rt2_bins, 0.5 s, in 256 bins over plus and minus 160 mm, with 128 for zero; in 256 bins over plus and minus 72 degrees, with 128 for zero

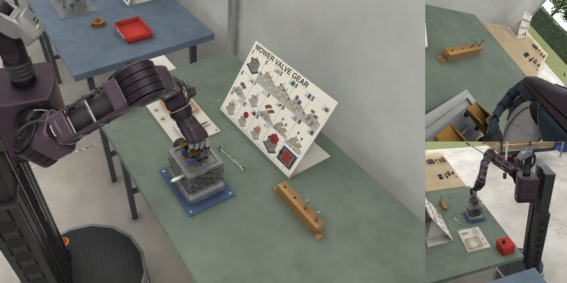R 474 -114 187, 1 -1 -100, 49 -87 1, 1, tips 14 29 90, 15 47 91, 5 37 53, -8 35 47, -18 35 43. Base. Camera 269 -965 1080, 20 68 -70, 96 -27 1

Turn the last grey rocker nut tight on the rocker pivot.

0 128 128 128 128 128 108 230 127 118 131 127 138 132 128 128 128 128 127 128 128 128 128 128 128 128
